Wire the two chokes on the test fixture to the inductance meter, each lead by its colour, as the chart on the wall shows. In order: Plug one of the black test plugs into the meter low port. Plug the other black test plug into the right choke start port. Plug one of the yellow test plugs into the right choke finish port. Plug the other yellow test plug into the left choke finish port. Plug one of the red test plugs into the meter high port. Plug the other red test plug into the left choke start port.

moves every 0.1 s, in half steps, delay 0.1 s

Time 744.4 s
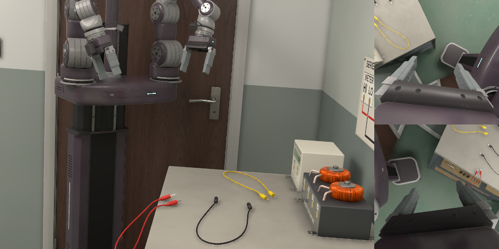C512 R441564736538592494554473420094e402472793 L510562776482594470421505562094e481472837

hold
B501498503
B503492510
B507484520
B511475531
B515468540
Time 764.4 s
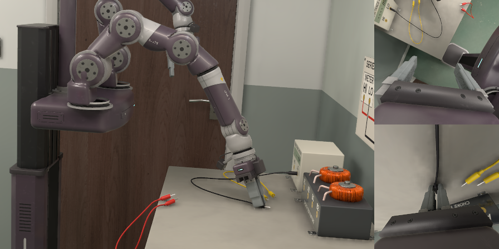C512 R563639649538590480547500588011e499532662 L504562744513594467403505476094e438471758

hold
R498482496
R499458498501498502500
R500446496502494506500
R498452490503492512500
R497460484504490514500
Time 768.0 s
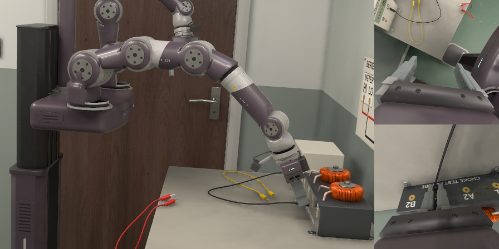C512 R590628629543590498503500600011e510536644 L503562744513594467403505476094e438471758

R526494500
R532492499499500492500
R539492499498500490500
R545492498499500487500
R549492499
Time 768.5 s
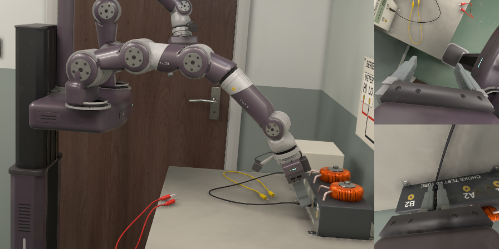C512 R591628629543590499504500600011e511539644 L502562744513594467403505476094e438471758

hold
hold
R530492500498500490500
R520494500499500492500
R505496502498498496500
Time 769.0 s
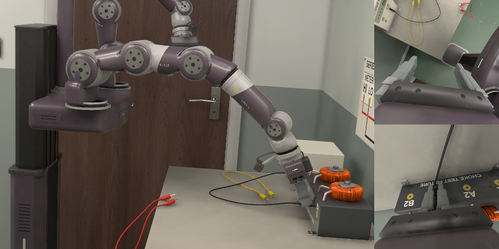C512 R592628629543590499504500600011e511540644 L503562744513594467403505476094e439471758

R494496502500498500500
R493496503501498502500
hold
R493498505500500500500
hold
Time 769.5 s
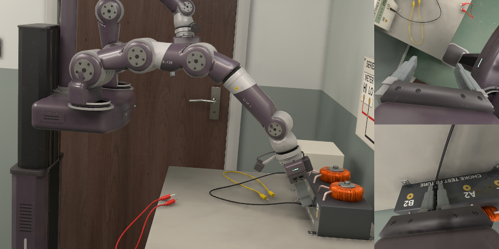C512 R592628629542591499503500600011e511537644 L504562744512594467403504476094e438471758

hold
hold
R496496502500500500500
hold
hold
hold
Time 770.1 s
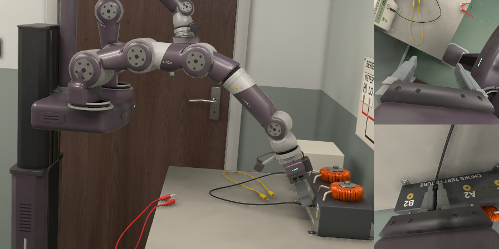C512 R592628629543590498504500600011e511538644 L504562744513594467403504476094e438471758

R498498501
hold
hold
hold
R498498501500500500517
hold
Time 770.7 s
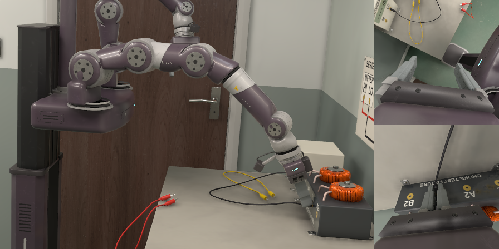C512 R592628629543590498504500600011e511538644 L504562744513594467403505476094e438471758

hold
hold
R492492501500500500506
R474478506
R455462512501502502500
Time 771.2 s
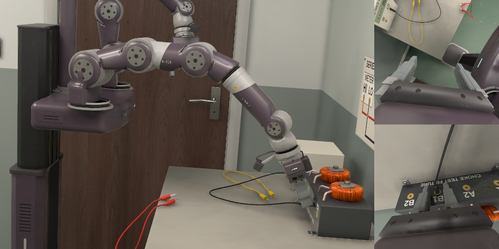C512 R591627629543590498504500600034e511537644 L504562744512594467403504476094e438471758

R444452526502516506500
R440452543503530507500
R450464556503540507500
R463478561501546508500
R473492559501548508500
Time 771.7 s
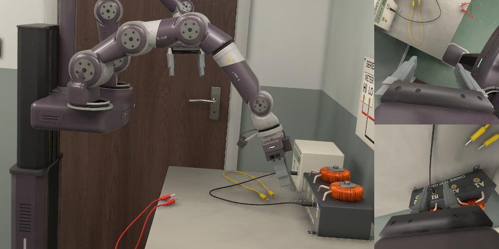C512 R577617639537592491528499596034e505518651 L504562744513594467403504476094e438471758

R479498559500550506500
R480504565499556503500
R477510575496562502500
R474520583495568498500
R475528584492568497500
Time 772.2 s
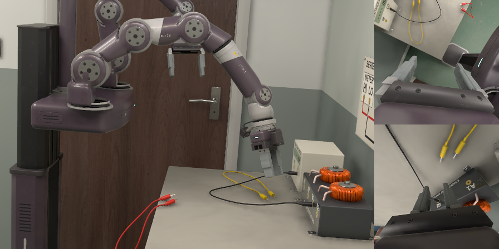C512 R571618657524593473573501569034e506518667 L504562744513594467403505476094e438471758

R480532571494552496500
R485530552496534495500
R488520529498518496500
R493510514499508498500
hold
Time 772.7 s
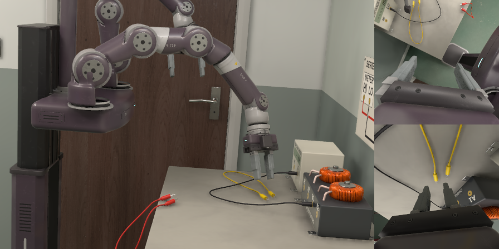C512 R567626672515591461592501538034e507528681 L504562744512594467403504476094e438471758

hold
hold
hold
R499502498500500500485
R499516492500502500500
R501532487
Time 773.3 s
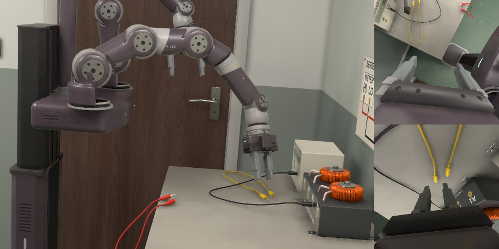C512 R567626673515591461593501538019e508529682 L504562744513594467403504476094e438471758

R501546487501502497500
R502550488
R500540494
R497526499500500500481
R498512501
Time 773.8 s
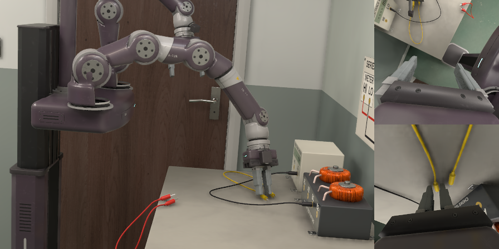C512 R568638670515591461593500536019e510538681 L504562744513594467403504476094e438471758

hold
R497506499
hold
hold
hold
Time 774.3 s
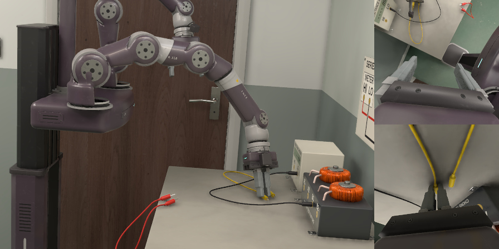C512 R568639670515591461593500536011e510540681 L504562744513594467403505476094e439471758

hold
R498476496501498502500
R498444490502494506500
R499424466506482510500
R497422436510470518500
R498442412513460521500
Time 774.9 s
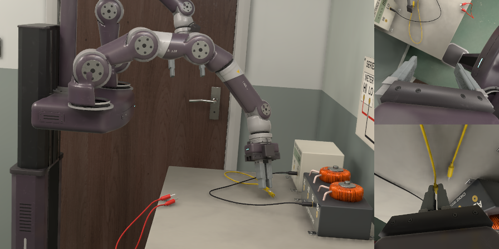C512 R568629667514592464590503543011e509530678 L504562744512594467403504476094e438471758

R500468396515452520500
R502480386515446515500
R503482388514442507500
R505482389511440495500
R506484391505440487500
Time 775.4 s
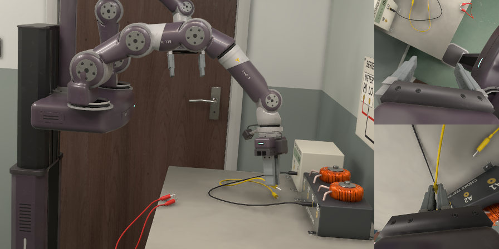C512 R569620639512598483560506580011e507521655 L504562744512594467403504476094e438471758

R510490390500442478500
R517504395498446475500
R533534428496456476500
R546558465493466479500
R546550490494478485500
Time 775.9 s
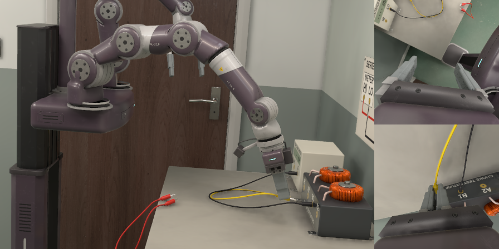C512 R574621612535594497515498599011e503525635 L503562744513594467403505476094e438471758

R535526501497490493500
R522506506498496496500
R511500506
hold
R501498502
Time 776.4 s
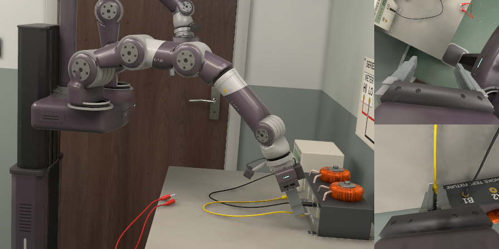C512 R583628610542591498504500600011e506537633 L504562744513594467403505476094e438471758

hold
hold
hold
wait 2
R504496505501498497500
R510494504
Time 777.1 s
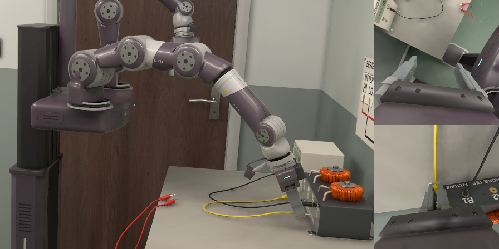C512 R583629610542591498504500600011e506537633 L504562744513594467403505476094e438471758

R512494503
R512496502
R512498502
R512498502
R512498502
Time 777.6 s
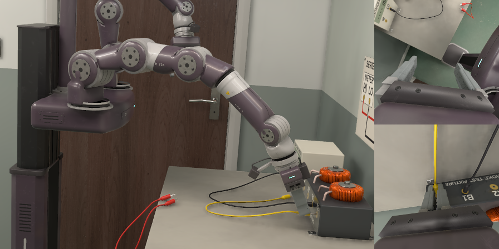C512 R587628610543590499503500600011e507540633 L504562744513594467403505476094e438471758

R513496501
hold
R509496501
hold
hold
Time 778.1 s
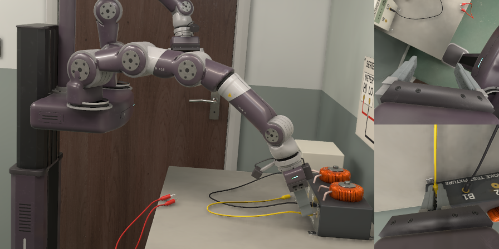C512 R588628610542591499503500600011e508543633 L503562744513594467403505476094e438471758

R515496500500500494500
R522496500501500491500
R524494501501500491500
R526494500499500492500
R532492499
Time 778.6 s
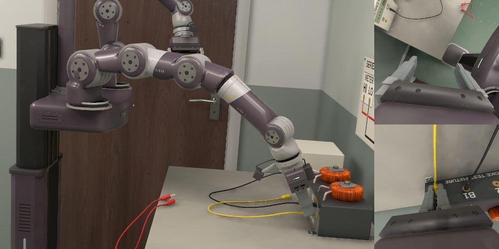C512 R590628610544590500503499600011e508545633 L503562744513594467403505476094e438471758

R539492499498500490500
R543492499
R548492500497500488500
R543492499
R539492499
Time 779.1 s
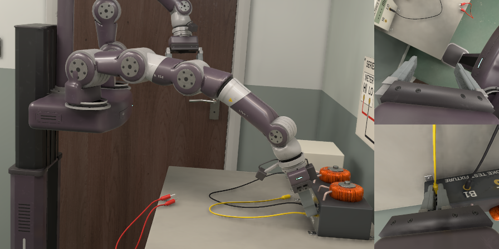C512 R591628610543590499504499600011e509549634 L502562744513594467403505476094e439471758

R530492500498498490500
R520494500500498494500
R505496502499498498500
R493496503498500501500
R491498504499498503500
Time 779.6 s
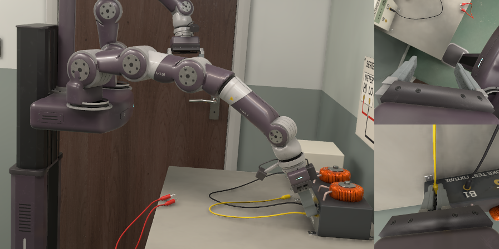C512 R591628610543590499504500600011e509547634 L504562744513594467403505476094e439471758

R493498505501498502500
R493498505
hold
hold
R496496502500500500500
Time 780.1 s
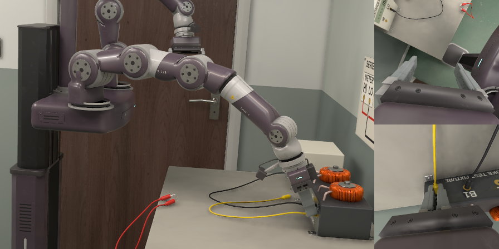C512 R591628610543590499504500600011e508545634 L504562744512594467403504476094e438471758

hold
hold
hold
R496496502
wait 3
R496496502500500500517
hold
